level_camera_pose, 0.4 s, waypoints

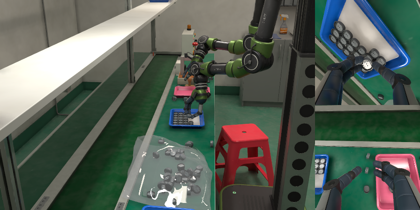R 164 597 2021, -52 85 1, 2 0 100, 26, tips 0 -22 145, 12 21 147, -12 21 147. L 160 686 1656, -37 92 12, 54 32 -78, 20, tips 0 19 145, 12 -17 146, -12 -18 146. Base. Camera 749, -1 36 93, 100 2 0
R541649755448585501502500600026t500500500i500500500m500500500 L540672664463592512554532422020t500500500i500500500m500500500 B500500500

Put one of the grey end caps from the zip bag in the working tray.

R541649755448586501503500600026 L543674672470595507572527436005t500493498i500505499m500507498
